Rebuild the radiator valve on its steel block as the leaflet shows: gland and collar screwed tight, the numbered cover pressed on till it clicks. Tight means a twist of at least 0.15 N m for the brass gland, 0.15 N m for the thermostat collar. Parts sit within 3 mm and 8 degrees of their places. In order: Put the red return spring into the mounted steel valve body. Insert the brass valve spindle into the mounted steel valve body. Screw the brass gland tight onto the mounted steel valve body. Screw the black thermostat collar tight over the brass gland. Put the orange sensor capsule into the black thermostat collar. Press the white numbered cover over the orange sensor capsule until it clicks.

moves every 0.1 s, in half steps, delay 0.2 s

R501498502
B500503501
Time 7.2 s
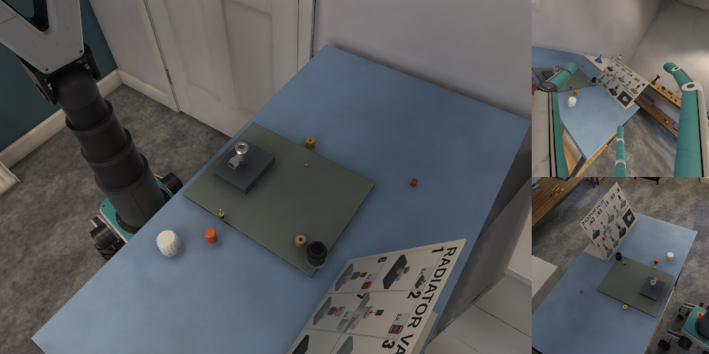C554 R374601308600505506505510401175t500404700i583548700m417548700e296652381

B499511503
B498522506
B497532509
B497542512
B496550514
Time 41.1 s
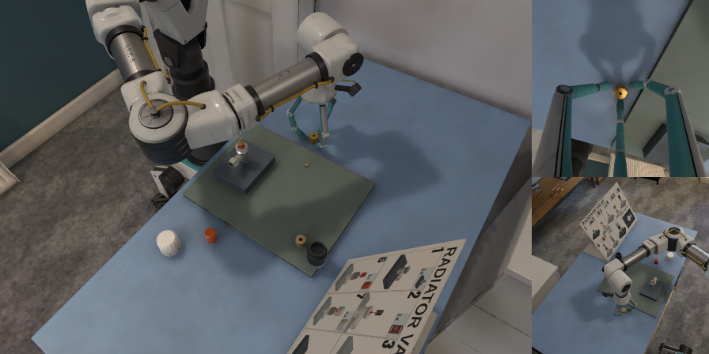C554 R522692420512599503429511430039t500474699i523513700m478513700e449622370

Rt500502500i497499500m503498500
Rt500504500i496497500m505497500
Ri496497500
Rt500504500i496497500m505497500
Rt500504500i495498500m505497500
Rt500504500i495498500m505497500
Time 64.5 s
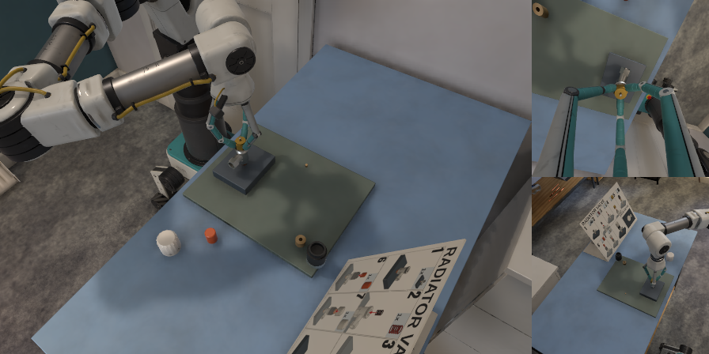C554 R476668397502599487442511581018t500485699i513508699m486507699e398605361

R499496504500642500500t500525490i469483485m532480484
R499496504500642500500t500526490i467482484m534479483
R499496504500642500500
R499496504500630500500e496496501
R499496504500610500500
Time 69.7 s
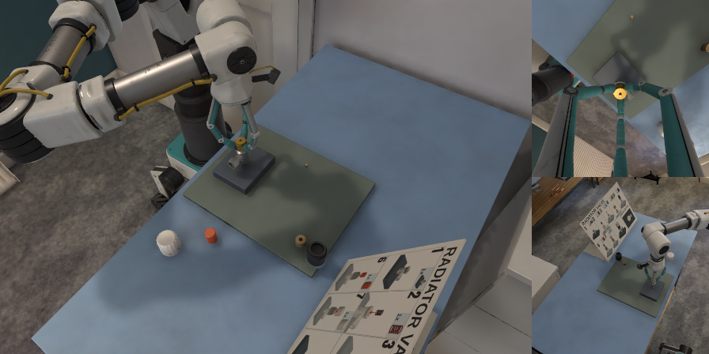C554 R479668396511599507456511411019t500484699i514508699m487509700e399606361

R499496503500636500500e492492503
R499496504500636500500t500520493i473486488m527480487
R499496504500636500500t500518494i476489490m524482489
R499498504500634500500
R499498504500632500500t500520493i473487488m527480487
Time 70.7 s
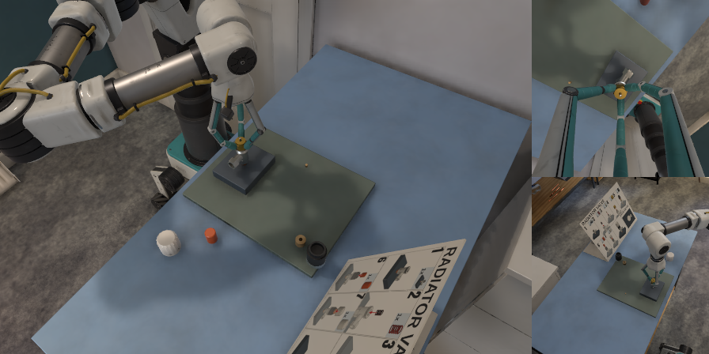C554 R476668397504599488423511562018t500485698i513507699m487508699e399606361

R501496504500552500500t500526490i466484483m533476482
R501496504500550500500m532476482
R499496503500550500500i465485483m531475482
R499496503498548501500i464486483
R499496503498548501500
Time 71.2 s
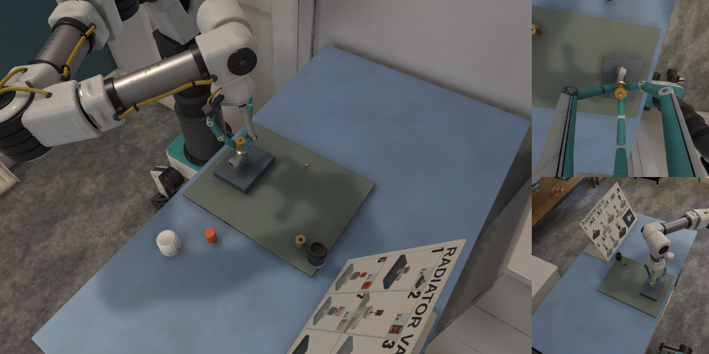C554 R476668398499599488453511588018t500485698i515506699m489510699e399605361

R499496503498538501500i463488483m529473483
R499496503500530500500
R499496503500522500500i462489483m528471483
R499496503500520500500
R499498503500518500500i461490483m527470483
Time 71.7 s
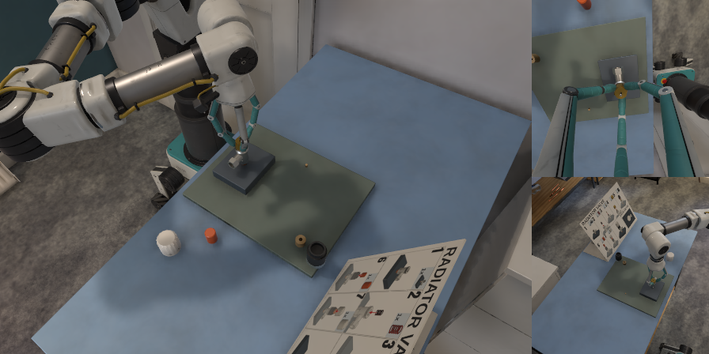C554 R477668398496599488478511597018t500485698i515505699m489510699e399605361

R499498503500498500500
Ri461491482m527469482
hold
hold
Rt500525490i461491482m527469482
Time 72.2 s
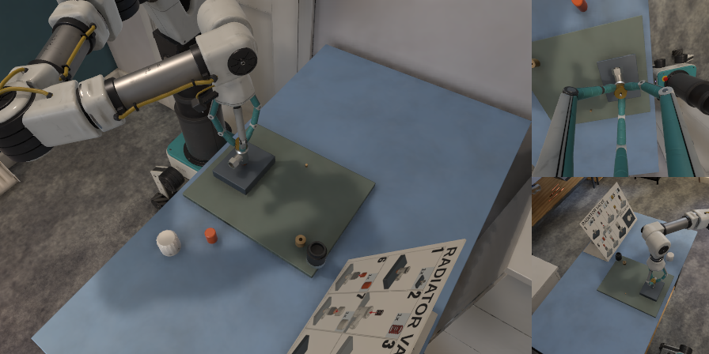C554 R476668398495599488481511598018t500485698i515506699m489510699e399605361

R499496503500500500500t500518494i473491489m522480489
R501496502500498500500t500505499i491498498m506493498
Rt500499500i501500500m499500500
R499498503498496501500t500499500i501501500m499500500
R499496504498494501500t500498500i501501500m499500500
R499494504500494500500t500498500i501501500m498500500
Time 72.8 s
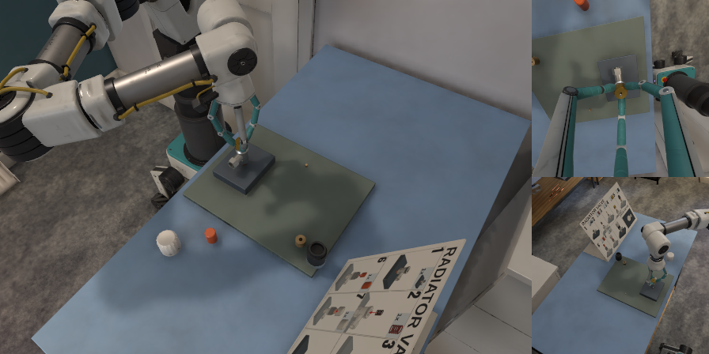C554 R476668398496599488479511597022t500483699i517507699m487511700e398605361

R501486504500494500500t500493500i505503500m493503500
R501468502t500488500i509507500m487505499
R504448499497492497500t500488501i510508500m487505500
R516436478489472491500
R529434455478450484500t500497500
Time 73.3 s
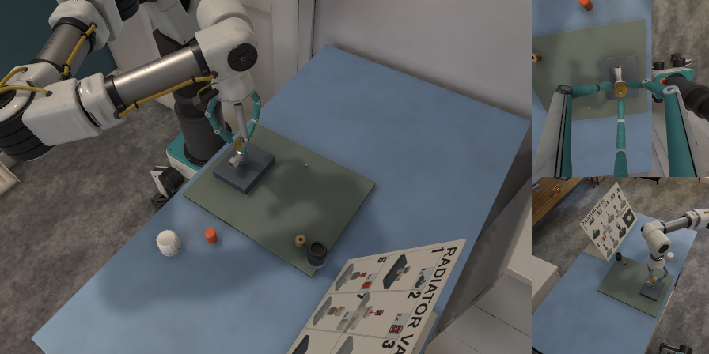C554 R476665398496599488475511596042t500472699i524512699m477515699e399605361

R541452432466428480500m499500500
R549474419459414478500t500499500
R553492413457406485500
R555502410458400495500e472502505
R556508410462398506500e488502502
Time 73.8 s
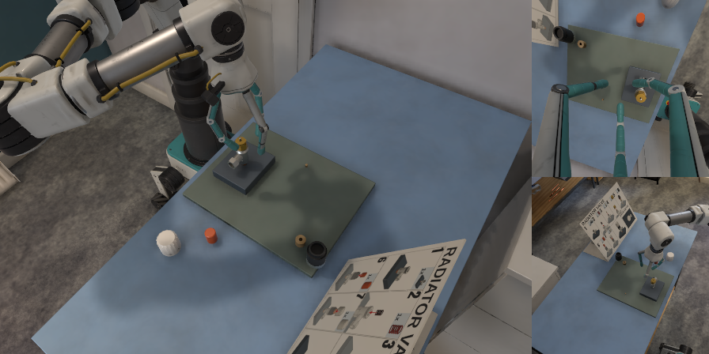C554 R485656384516595472442532575053t500467699i528516699m471517700e397602361

R557512410465396516500e504498501
R557516410470396523500
R558520409471396526500
R560526407471394528500
R560530402473396528500
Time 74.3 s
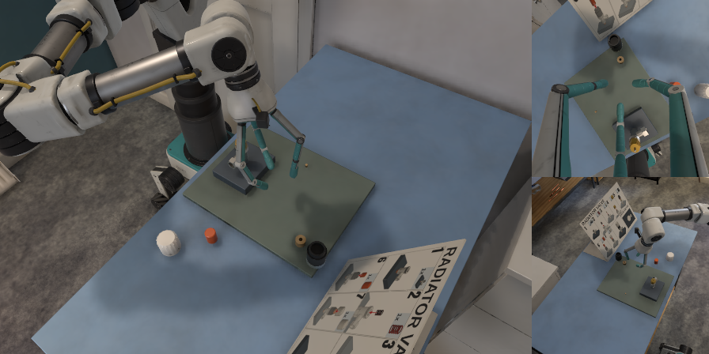C554 R498658363532590469407536509053t500466700i528516699m471517700e397602362

R560532402472404524500
R558532407473416520500
R547526425478438511500
R533520447484458508500
R518512471
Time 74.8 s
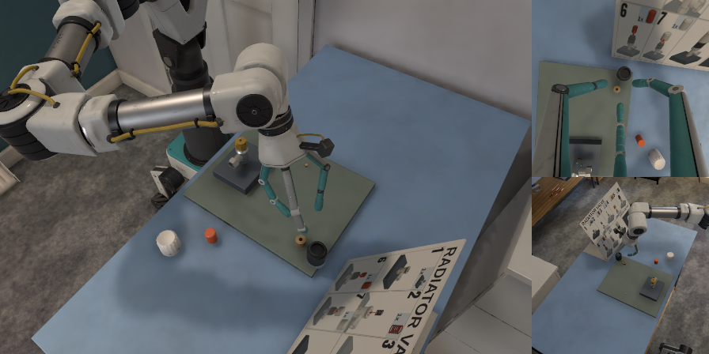C554 R511664343535590475419515444053t500466700i528516699m471517700e405604361

R510504486494490500500
hold
hold
hold
hold
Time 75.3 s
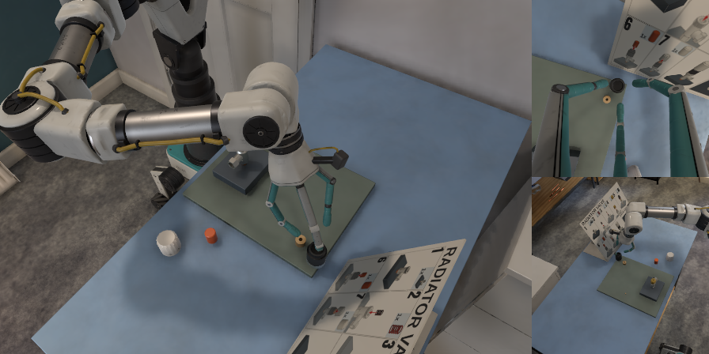C554 R515666337536590475427510432053t500466700i528516699m471517700e408605360

hold
R503504501508500506500
R507512496517500513500
R515526489527500525500
R520536485536500532500
R521542487536500532500
R518546490533498529500
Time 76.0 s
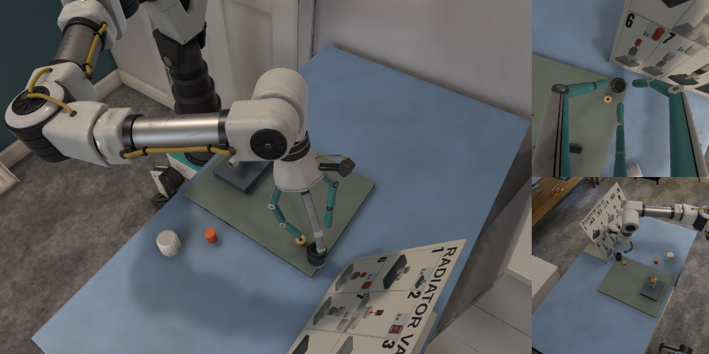C554 R516669336531593482427511433053t500466700i528516699m471517700e413605360

R509550497523498520500
R504552501
R499546503
R499536503
R499524503
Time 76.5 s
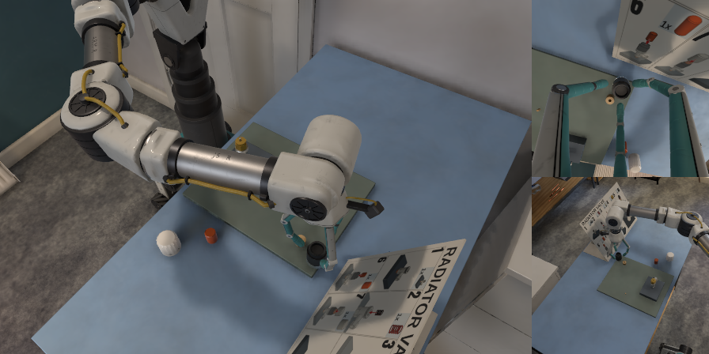C554 R517680336513599502425511435053t500466700i528516699m471517700e430608362

hold
R501502502
hold
hold
hold
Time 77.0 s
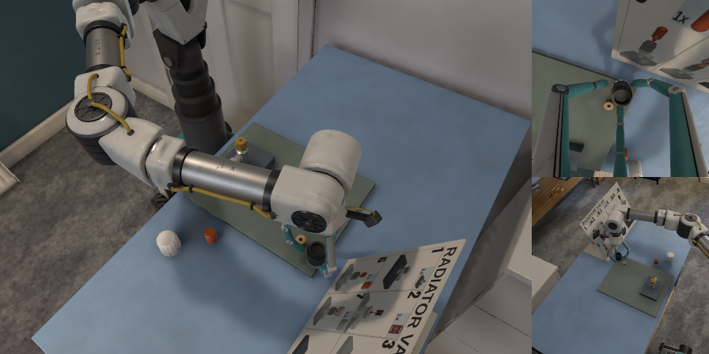C554 R517685336513599503425511435053t500466700i528516699m471517700e431611363

hold
Rt500505500i496498500m505497500
hold
Rt500505500i496498500m505497500
Rt500505500i496497500m505497500
Rt500505500i496497500m505497500
Rt500505500i496498500m505497500
Rt500505500i500501500m501500500
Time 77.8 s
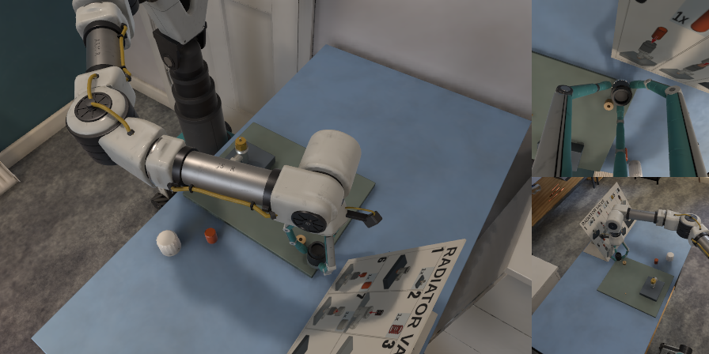C554 R517685336513599503425511435039t500474700i523513700m478513700e431611363

Rt500505499i493497498m507496498
Rt500514495i480488493m521488492
Rt500523491i467481486m533481485
R499486504498498501500t500526490i464479484m536479483
R497468505497494499500
R492440513492478494500e477472493
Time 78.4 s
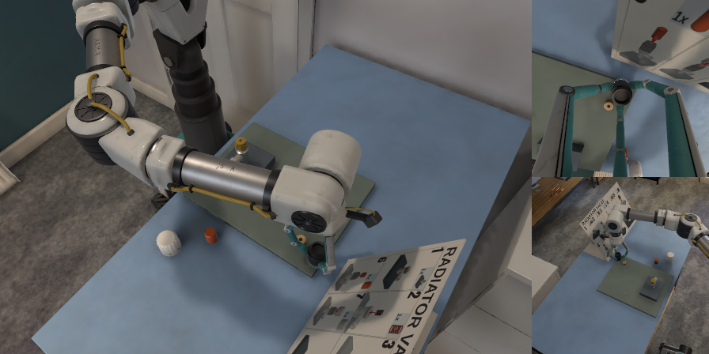C554 R517685336513599503425511435033t500479699i521512699m480511699e431611363

R482412529484458489500
R468398549473436483500
R454398566462420481500
R446408579457410485500
R442418587457404491500
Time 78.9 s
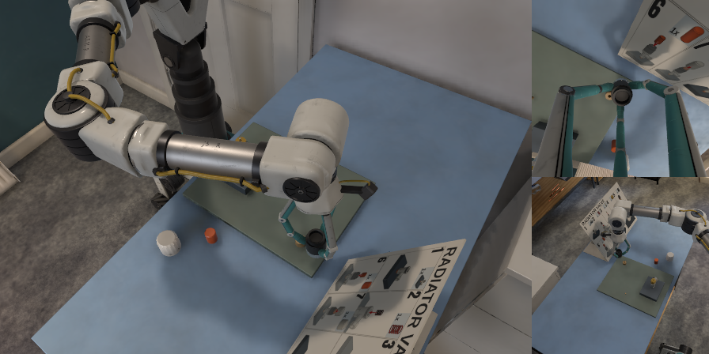C554 R516673339518598498440509421032t500480698i521512699m481512699e423605361

R442428591461400502500
R442438593468398513500
R442446593474396523500
R440450593478396528500
R438456594483396533500e470478506
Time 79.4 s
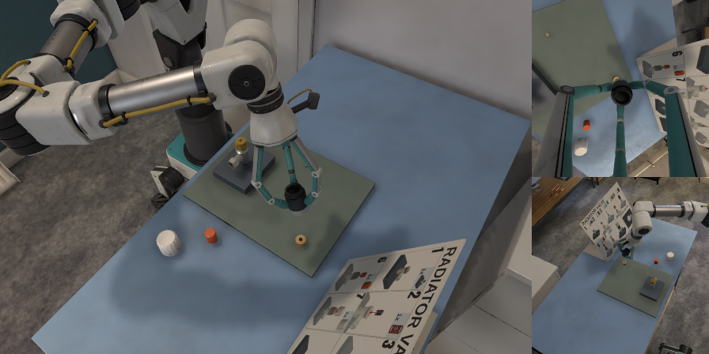C554 R507656354529595486503484401032t500480698i521512699m481512699e402600361

R438458594490396535500
R438464594502398539500
R439470596513400544500i464480484m536480484
R438474599519406544500
R435482602521414539500
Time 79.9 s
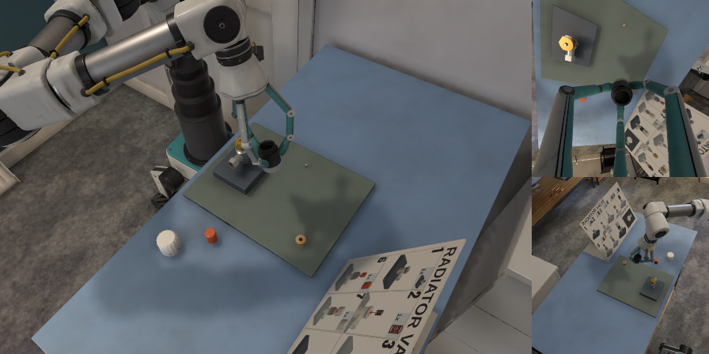C554 R494648374516598492571483432032t500480698i521512699m481512699e397596362

R440488593520430529500
R455496574515450518500
R470500550508470510500
R484502528504484505500
hold
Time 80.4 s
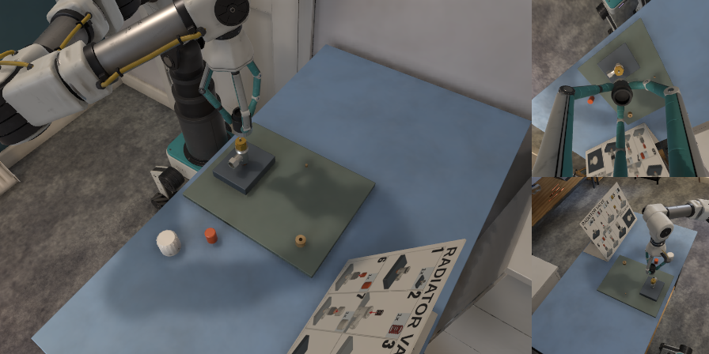C554 R480646395492599507598509481032t500480698i521513699m481512699e400596361

hold
Rt500523492
hold
hold
hold
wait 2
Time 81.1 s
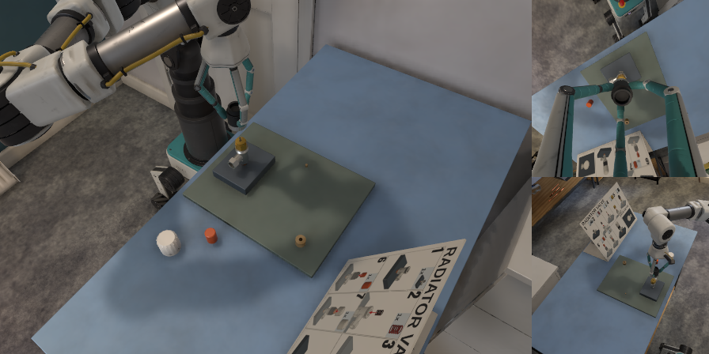C554 R478646398490599508599511488032t500480698i521513699m481512699e401596361

hold
R499500504
Rm536481483
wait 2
R499514503500496500500
R499532503500492500500
R497548503500490500500
R499554503500490500500e477516501
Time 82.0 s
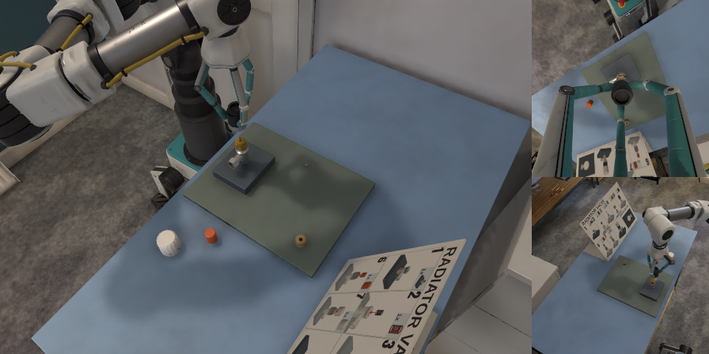C554 R478647398490599508599511488032t500480698i521512699m481512699e401596361

R499550503i464481484
R499540504
R499534504
R499530504
R499530503
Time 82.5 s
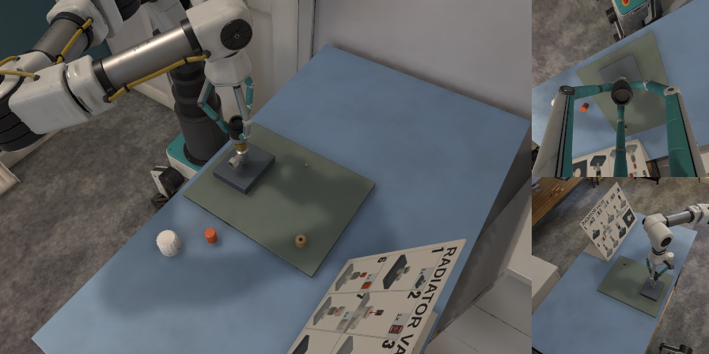C554 R478657398489599507599511494032t500480698i521513699m481512699e398599361

R501528502
R499524503
R499518504
R499512504
hold
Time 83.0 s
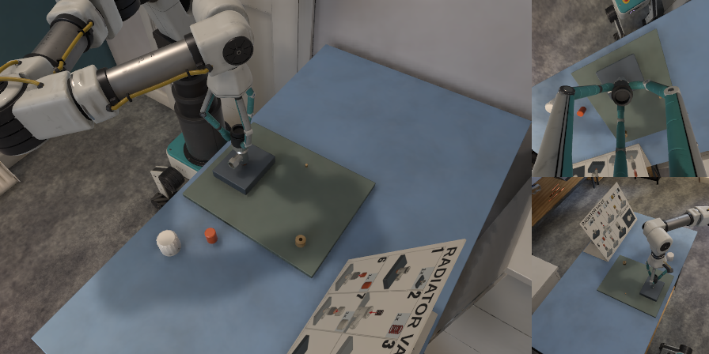C554 R478664398489599507599511494032t500480698i521513699m481512699e398602361

Rt500522493i463480483m536481484
Ri464481484
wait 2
R497500505500526500500
R497500505500554500500
R498500507500590500500
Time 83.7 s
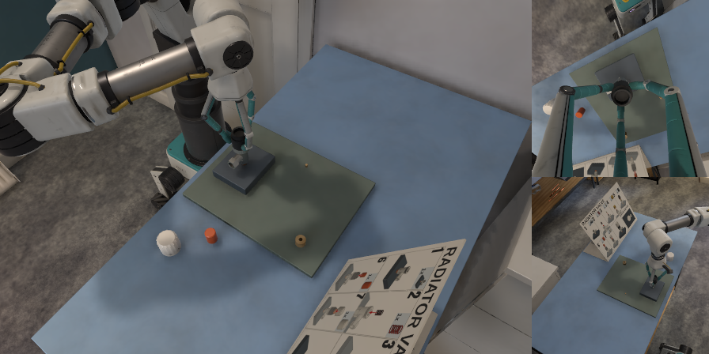C554 R478665398490599507599511494032t500480698i521513699m481512699e397602361

R499500509500616500500e499496503
R499500509500634500500e499494503
R501500508500642500500e496492501
R501500508500644500500
R503500508500644500500
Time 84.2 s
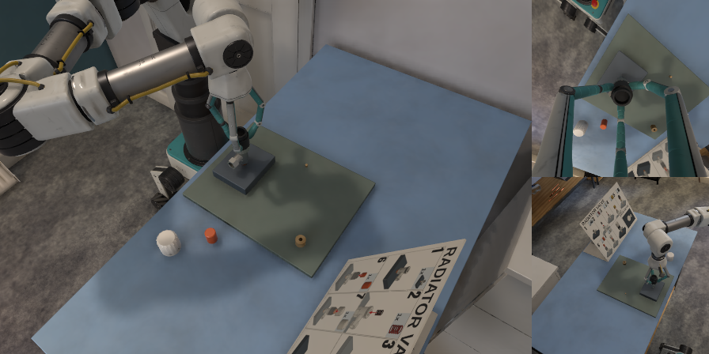C554 R478665398496599512578511439032t500480698i521513699m481513699e397602361

R504500507500644500500
R504500507500644500500
R504500507500644500500e500500500
R506500504500644500500e496498499
R506500504502644499500
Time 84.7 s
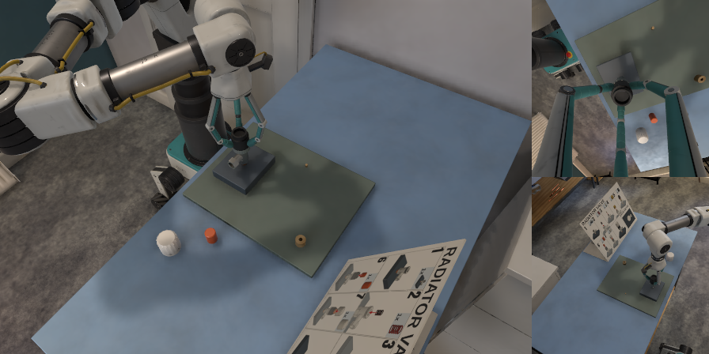C554 R479665397507599510491511401032t500480698i521513699m481513699e398601361

R505500503500646500500
R505500503500646500500i463482484m535480484e494498500
R504500501500644500500
R504500501499644498500
R502500499499644498500
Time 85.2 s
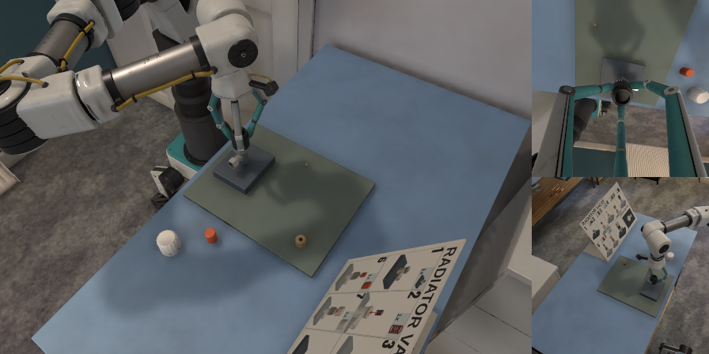C554 R478665396512599499411511455032t500480698i521513699m481513699e399601361

R502500499500646500500e490498501
R502500499500646500500
R499500498500646500500
R499500498500644500500
R497500499500644500500e486498502
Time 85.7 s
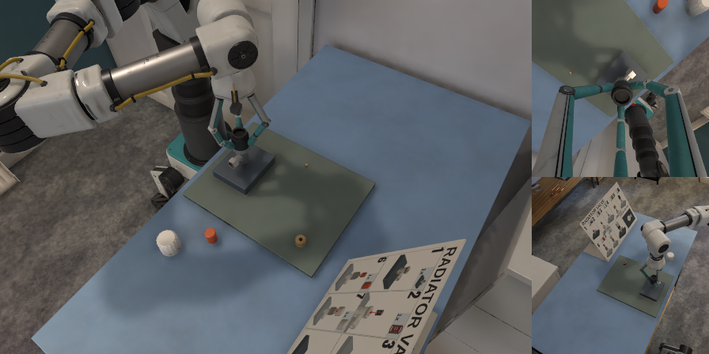C554 R477665397506599489415511551032t500480698i521513699m481513699e399600361

R498500501500644500500
R498500501500646500500
R496500501498646501500
R496500501498644501500e488494502
R497500503500640500500
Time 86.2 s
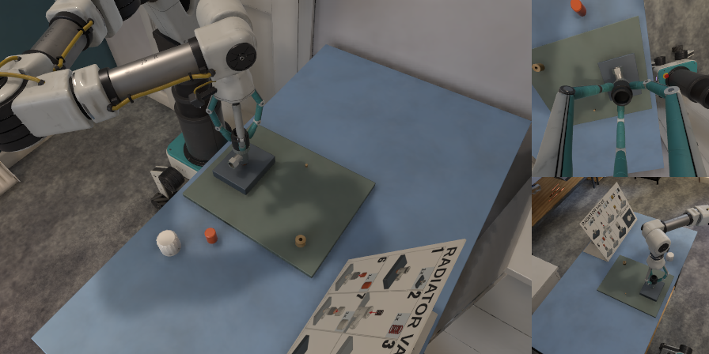C554 R477665398494599489497511599032t500480698i521513699m481512699e398599361

R497500503500622500500
R497500503500598500500
R497500503500562500500
hold
hold
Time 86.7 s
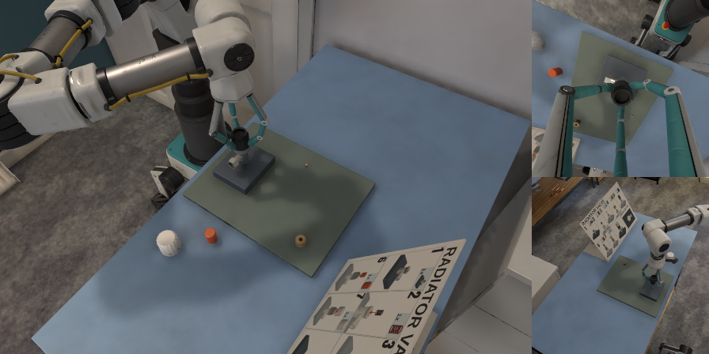C554 R477665398487599498576511564032t500480698i521513699m481512699e397599362

hold
R499500503498502501500
hold
hold
hold
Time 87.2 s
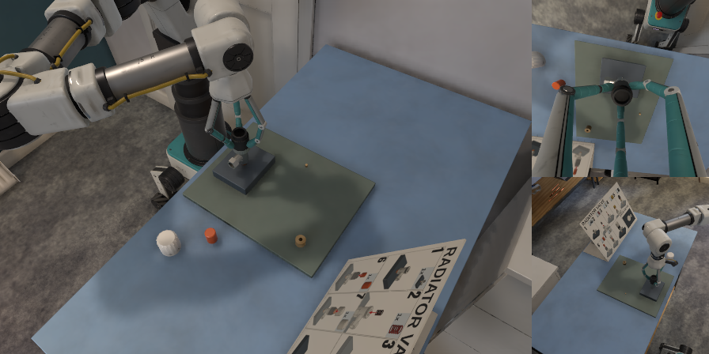C554 R477665398487599500585511552032t500480698i521513699m481512699e396599362

R499498503500500500500
Rt501521493i462482483m536481484
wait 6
R499498503500498500500t500515496i473486490m526486490
R501500502500494500500t500504499i492496498m508496498
R501500502500474500500t500499500i501500500m499500500
R501500502498450501500t500499500i501501500m499501500
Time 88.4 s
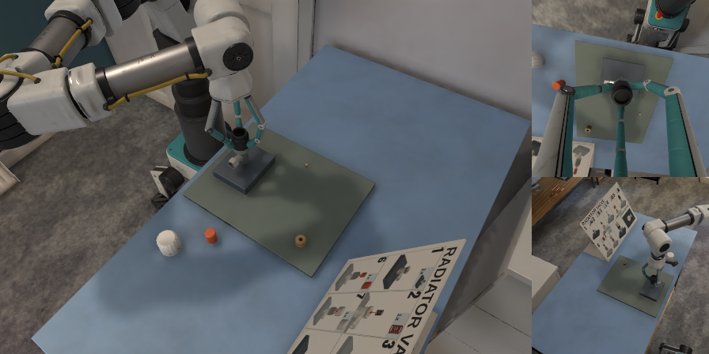C554 R477665398487599500584511553032t500480698i521513699m480512699e396599362

R503500501498416501500t500498500i501500500m499501500
R503498503500386500500t500498500i502500500m499501500
R505498503500368500500t500494500i504501500m496503500e496502499
R504498505500358500500t500494501i504501500m496503500
R504498505500356500500t500495501i502500500m497501500
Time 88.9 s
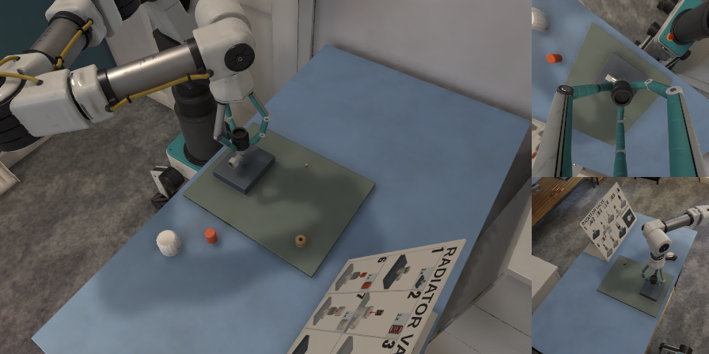C554 R477666398489599494549511586039t500476698i524515699m477514700e397599362

R504496505500354500500i500499500
R502496506500356500500
R500496506500356500500e494500500
R500496506500356500500
R500496506500354500500
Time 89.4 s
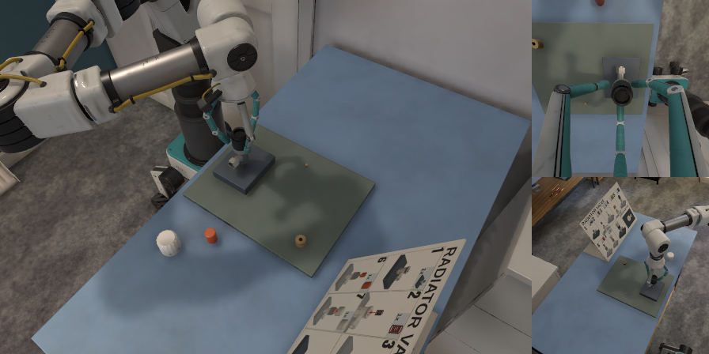C554 R477666397499599488453511588048t500470699i527515699m474515700e398600361

R500498506500354500500
R497498505499354498500
R497498505499354498500t500499500e488500502
R495498504500356500500
R497498503500356500500
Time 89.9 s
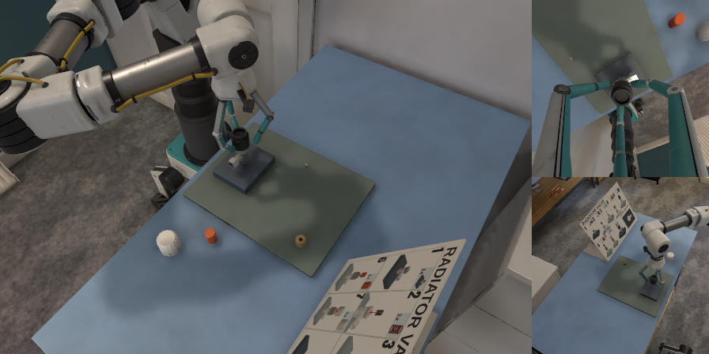C554 R477665396510599493401511506047t500470699i526515699m474515700e399601361

R499498503500356500500
R499498503500354500500
R499498503500354500500
R499498503500354500500e494502502
R499498503500354500500
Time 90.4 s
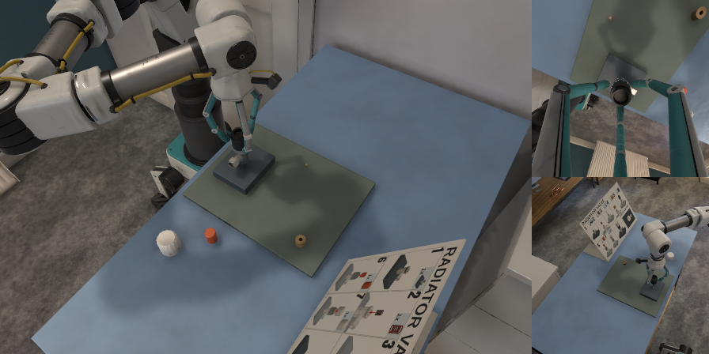C554 R478665396511599505443511418048t500469699i526515699m474515700e398601361

R499498503500356500500
R501496502500356500500
R501498502500356500500e492504501
R501498504500354500500
R501496504500354500500
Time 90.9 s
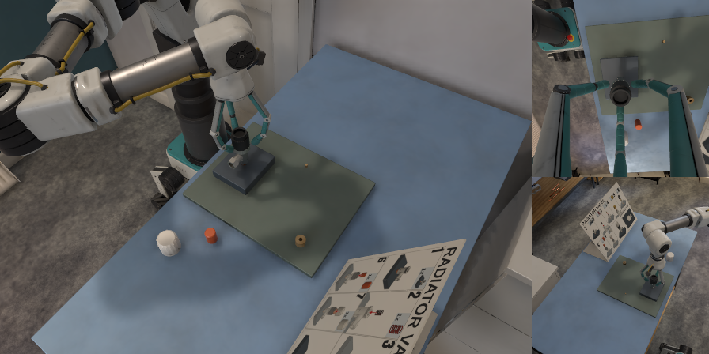C554 R479665397501599513540511409048t500469699i526515699m474515700e398602361

R499496504500358500500e492502501
R499498503500374500500
R499498503500396500500
R501498502500432500500
hold
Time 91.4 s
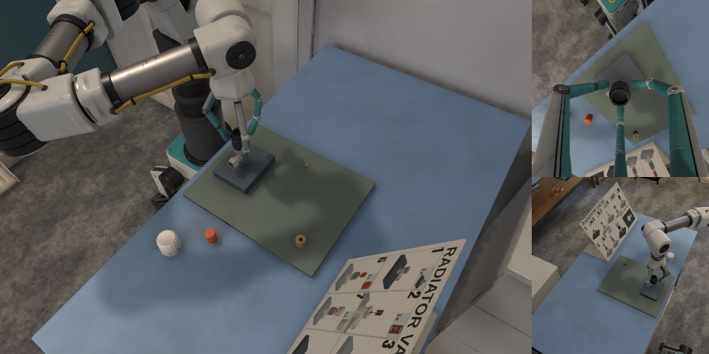C554 R479665399491599509598511481048t500469699i526515699m474515700e398602361

hold
R499498504
hold
hold
Rt500505500i496498500m504497500
hold
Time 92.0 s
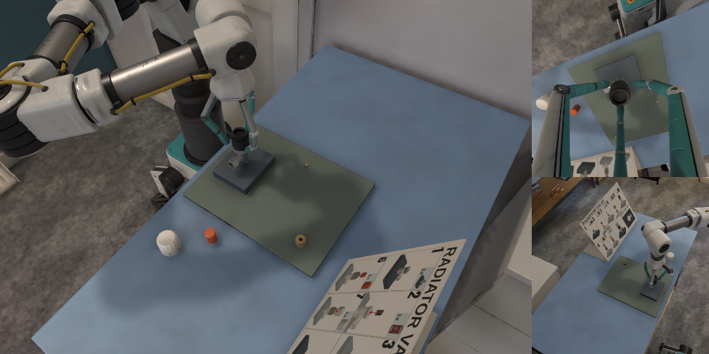C554 R479665399489599506599511503048t500469699i526515699m474515700e398603361

Rt500505500i496498500m505498500
R499498503498502501500t500505500i496498500m505498500
R499498503498506501500t500501500i496498500m505498500
R499498503500514500500t500499500i496498500m500499500
R501498502500536500500t500506499i495497499m506496498
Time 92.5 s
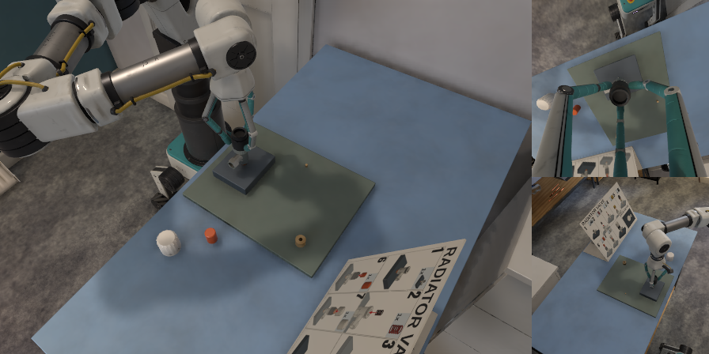C554 R479665399489599506599511502036t500475700i521512699m479513700e398603361

R499498503500562500500t500518495i482490494m519488493
R499498503500592500500t500522493i475486490m526484490e490498501
R499498504500618500500
R501496504500632500500t500519494
R501496504500640500500e492496501
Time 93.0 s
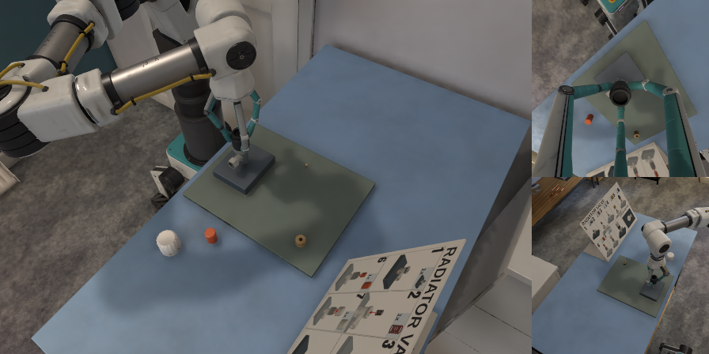C554 R479666398492599510593511465033t500477699i520511699m481513699e398603361

R501496504500642500500
R499496504500644500500
R499496504500644500500
R499496504500644500500e490498501
R499496504498644501500i475487490m524483490
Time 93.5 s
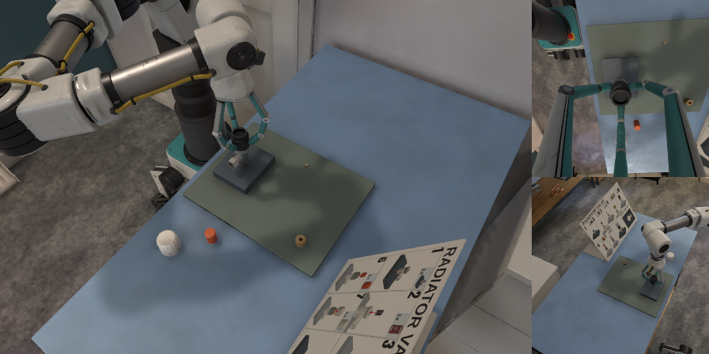C554 R479666397504599513523511403033t500478699i520511699m480513699e398602361

R499496504498644501500t500521493i471485488m527481488
R499496504498644501500t500524492i468483486m531479486e492494501
R499496504500644500500t500526491i465481484m534478484
R499496504499644498500
R499498504499644498500i464481484
